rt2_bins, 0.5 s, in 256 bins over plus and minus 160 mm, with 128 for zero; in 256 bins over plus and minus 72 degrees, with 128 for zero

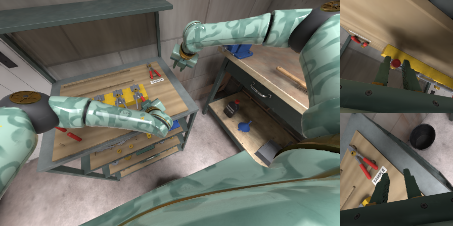R 630 -255 125, 50 3 -87, -52 -79 -33, 29. L 514 -41 54, 87 7 -48, -21 95 -25, 24. Base. Camera 156 -26 483, 52 -20 -83, -36 -93 0

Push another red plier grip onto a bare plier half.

0 128 128 128 128 128 128 188 106 142 166 127 136 128 177 128 128 128
